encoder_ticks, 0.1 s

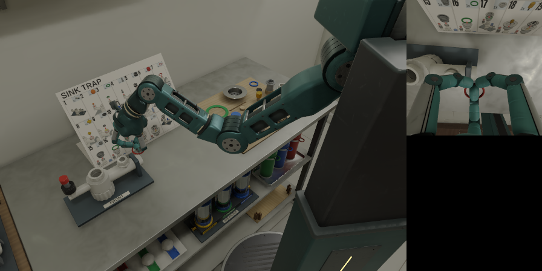R joints -70 36 89 14 -83 154, 254 523 131, 10 7 -99, 13 -99 -6, 5, tips 0 -11 136, 10 6 136, -9 5 136. Torso joints 654. Base. Camera -426 358 783, 73 -7 -68, -11 -99 -2
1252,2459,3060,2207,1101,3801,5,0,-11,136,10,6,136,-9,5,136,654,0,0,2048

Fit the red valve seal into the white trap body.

1227,2507,2947,2212,1171,3787,0,0,-10,134,5,5,132,-4,2,132,654,0,0,2048
